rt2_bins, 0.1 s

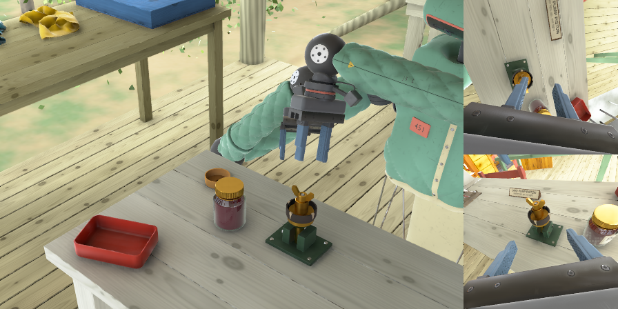R 623 -99 167, 66 54 -53, 63 -78 0, 91. L 735 7 264, 35 18 -92, 91 -31 28, 45. Camera 1557 631 902, -58 -61 -53, -72 69 0

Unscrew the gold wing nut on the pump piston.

0 128 128 128 128 128 128 44 126 124 124 123 136 140 150
